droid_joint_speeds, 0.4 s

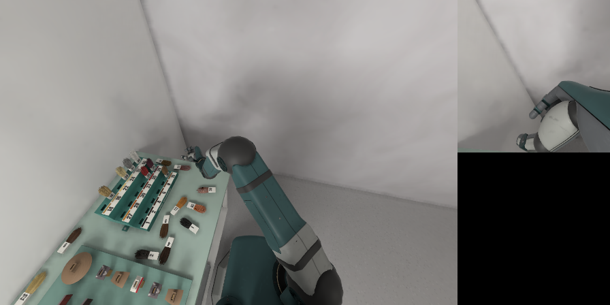R joints -49 55 100 -47 76, 495 562 48, 3 93 -37, 100 -3 0, 18, tips 16 24 125, 15 71 126, 6 43 74. Torso joints 478. Base. Head 13 50. Camera 14 191 715, 63 15 -77, 23 -97 0

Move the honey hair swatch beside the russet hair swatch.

[-0.03, -0.03, -0.03, 0.12, -0.22, 0.75, 0.000, -0.016, 0.000, 0.000, 0.018, 0.000, 0.000, 0.000, 0.000, 0.000, 0.000, 0.000, 0.000, 0.00, 0.00]
